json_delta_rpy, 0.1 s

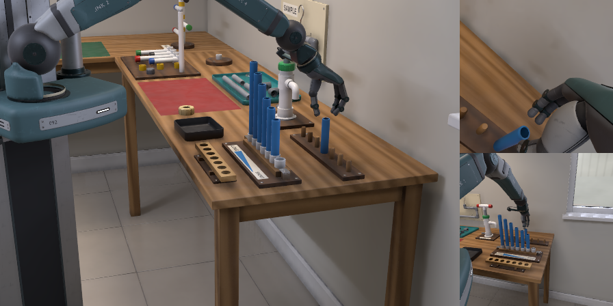R 418 630 932, 0 0 -100, 51 86 0, 34, tips 15 22 124, 24 71 125, 7 71 125. Base. Camera 1358 -743 1408, -64 68 -34, 73 69 0

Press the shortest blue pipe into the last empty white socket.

{"arm": {"position": {"x": 0.0, "y": 0.1, "z": -7.8}, "grip": 0.25}}
